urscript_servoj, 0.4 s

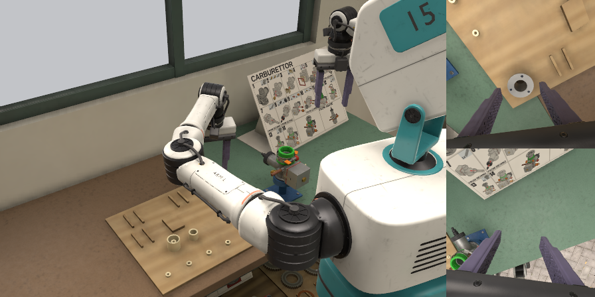R joints 107 15 -100 38 -76 100 -141, 622 -211 249, 0 0 -100, -28 -96 0, 74. L joints 86 22 -84 58 -98 87 -152, 627 180 96, 10 -1 -99, 13 99 0, 72. Torso joints 388. Base. Camera -437 557 914, 78 -30 -55, -36 -93 1
servoj([1.8742, 0.2704, -1.7423, 0.6653, -1.3237, 1.7430, -2.4644]) # right
rq_move(107) # right
servoj([1.5080, 0.3862, -1.4727, 1.0043, -1.7089, 1.5120, -2.6600]) # left
rq_move(111) # left
set_torso([0.388])
set_base([0.000, 0.000, 0.0000])

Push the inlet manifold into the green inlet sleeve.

servoj([1.4616, 0.3629, -1.4873, 0.9568, -1.7273, 1.4574, -2.6802]) # left
set_base([0.000, 0.000, -0.0004])
